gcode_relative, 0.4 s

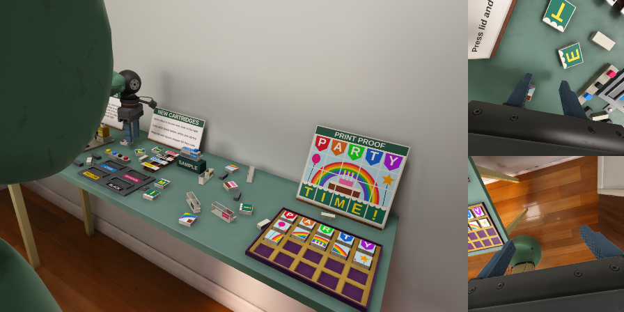R 697 -506 294, 0 0 -100, 0 -100 0, 110. L 804 672 52, 0 -1 -100, -94 -35 0, 47. Base. Camera 56 -213 511, 79 45 -42, 52 -85 7

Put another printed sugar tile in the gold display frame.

T1 G91 G1 X0.2 Y0.4 Z0.1 A-0.1 B0.0 C0.0 S110.0
T2 G91 G1 X12.0 Y51.8 Z-1.8 A0.0 B-0.1 C-8.2 S47.3
